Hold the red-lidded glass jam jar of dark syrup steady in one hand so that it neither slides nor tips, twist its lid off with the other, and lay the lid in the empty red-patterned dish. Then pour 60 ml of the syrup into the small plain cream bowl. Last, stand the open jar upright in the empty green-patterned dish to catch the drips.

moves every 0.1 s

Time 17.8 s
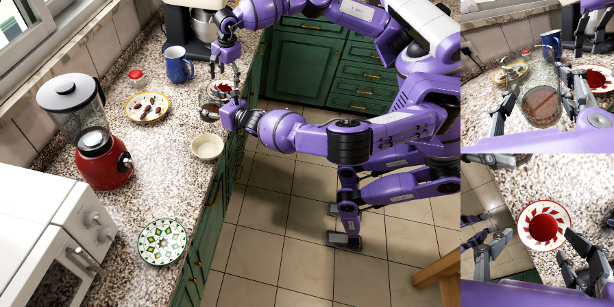C552 R495695505500600500431500572105e576626529 L477694463431526567570502571078e568637365

R530461493500500499513 L489490461495500505500e512494482
R533459491 L487493456494500506500e513494482
R533460491500500499511 L486496454494500506500e510494487
R530464493 L486497454494500506500e510492489
R525469494499500499504 L486495454494499506500
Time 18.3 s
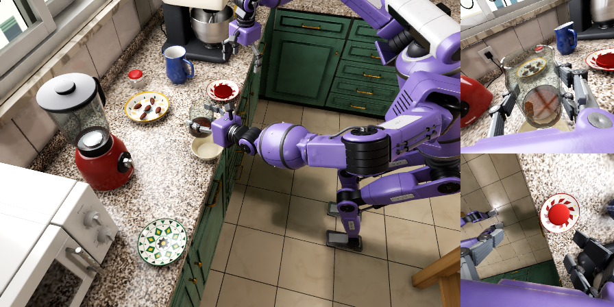C552 R512674500499600500431499572125e587608539 L470691439428525565569517570078e574633357

R518478496 L486495454494499506500
R511487497500500499500 L486497455493500506500
R505494498 L487498460492500507500
L489498466492500508500
L492499476491500510500
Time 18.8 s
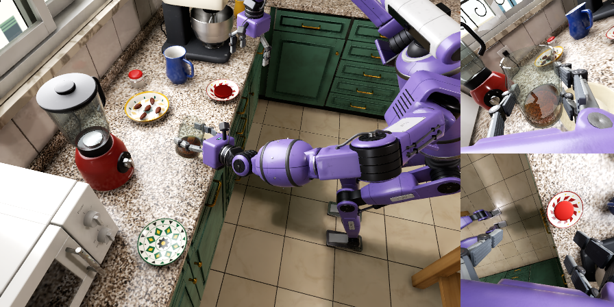C552 R518667499500600500431500572128e591604541 L463690416425524561566535567078e578632352

L495500485489499511500
L496501493488499511500
L498503497487500512500e498501502
L498504499487500512500
L498504499488500512500e497498505
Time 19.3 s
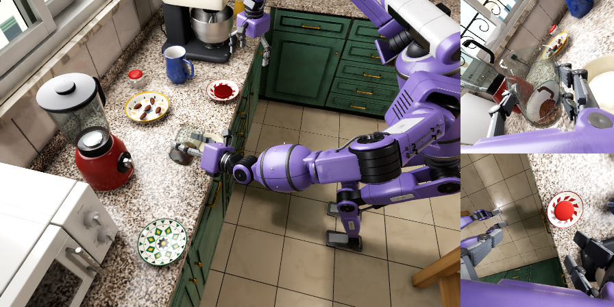C552 R518667499500600500431500572128e591605541 L460692411419520556554563555078e577634352

L499503498488500512500
L499503498487500512500
L500505499488500511500
L500503500490500510500
L500502499493500506500
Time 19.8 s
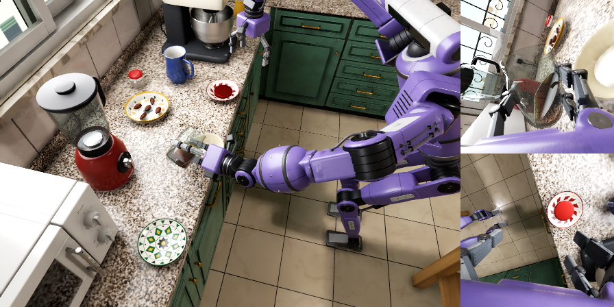C552 R518667499500600500431500572128e591604541 L460694410416514552538584539078e575635354

L500501499496500503500
L500500500498500502500
R501500500
hold
hold
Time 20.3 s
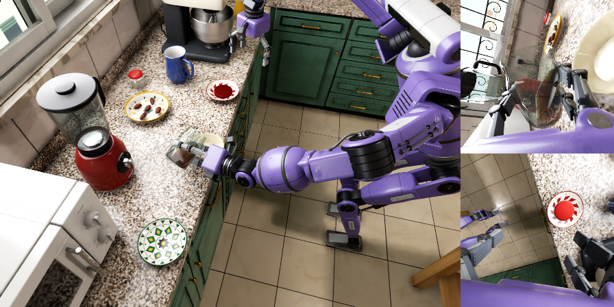C552 R518667499500600500431500572128e591604541 L460695410415513551535587536078e575635355

hold
hold
L501498500
hold
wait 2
L500499500498500502500
